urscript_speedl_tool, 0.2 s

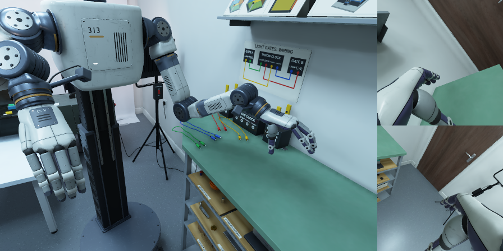R -228 284 338, 0 100 0, 67 0 -75, 96, tips 15 -12 123, 21 106 124, 4 106 125, -13 107 122, -28 104 102. L 326 342 546, 36 89 -28, -69 45 56, 96, tips 15 12 123, 21 -106 124, 4 -104 125, -13 -106 122, -28 -104 102. Base. Camera 546, 2 45 90, 100 -5 0

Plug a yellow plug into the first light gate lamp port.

speedl(in_tool([0.000, 0.000, 0.000, 0.00, 0.00, 0.00]), a=5) # right
rq_move(0) # right
set_thumb([0.000, 0.000, 0.000]) # right
set_index([0.000, 0.000, 0.000]) # right
set_middle([0.000, 0.000, 0.000]) # right
set_ring([0.000, 0.000, 0.000]) # right
set_little([0.000, 0.000, 0.000]) # right
speedl(in_tool([0.000, 0.000, 0.000, 0.00, 0.00, 0.00]), a=5) # left
rq_move(46) # left
set_thumb([0.000, 0.000, 0.000]) # left
set_index([-0.019, 0.000, 0.000]) # left
set_middle([0.003, 0.211, -0.130]) # left
set_ring([0.005, 0.242, -0.099]) # left
set_little([0.020, 0.192, 0.006]) # left
set_base([0.000, 0.000, 0.00])
